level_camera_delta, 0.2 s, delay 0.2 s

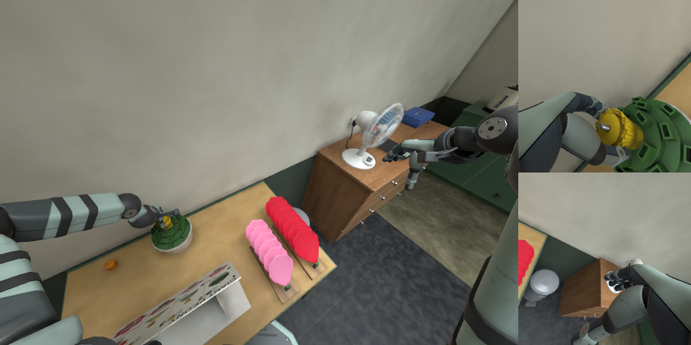R 345 303 306, 0 100 0, 3 0 100, 81, tips 13 -10 103, 18 89 104, 3 90 105, -11 90 102. L -396 639 363, 0 100 0, 56 0 -83, 46, tips 12 -5 104, 20 -65 105, 5 -63 105, -9 -36 47. Base. Camera 824, 0 71 71, 100 0 0

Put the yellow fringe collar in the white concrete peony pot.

R500500500500500500500 L500486500500500500520t500509500i500486500m500485500r500502505 B500500500
